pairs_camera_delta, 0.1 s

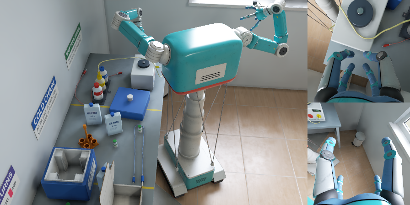R 617 -542 2078, -56 13 82, 80 -16 57, 126, tips 0 -73 123, 72 0 123, 0 72 123, -72 0 123. L -99 -405 2245, 10 92 37, -53 36 -77, 33, tips 0 23 123, 23 0 123, 0 -23 123, -23 0 123. Base. Camera 1485, 0 -71 -70

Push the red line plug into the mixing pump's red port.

R: position x=+0 y=+0 z=+0 ring ring_x=+0 ring_y=+0 ring_z=+0 | L: position x=-18 y=+2 z=+2 rotation rx=+0.1 ry=-7.2 rz=-6.2 grip=-1 thumb thumb_x=+0 thumb_y=-1 thumb_z=+0 index index_x=+0 index_y=+0 index_z=+0 middle middle_x=+0 middle_y=+0 middle_z=+0 ring ring_x=+0 ring_y=+0 ring_z=+0
